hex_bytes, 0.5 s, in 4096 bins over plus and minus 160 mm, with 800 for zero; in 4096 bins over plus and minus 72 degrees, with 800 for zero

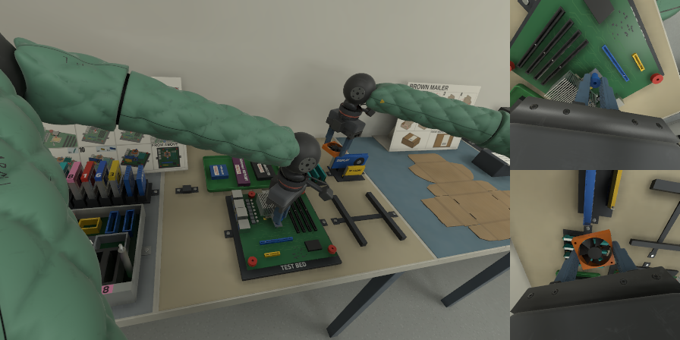R 340 447 705, 0 100 0, 56 0 -83, 59. L 138 503 426, 0 100 -1, -63 0 -78, 18. Base. Camera 1380, 9 64 77, 99 -14 0

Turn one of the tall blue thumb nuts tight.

8008008008008008008507FE8058037FE804E86E21800800800
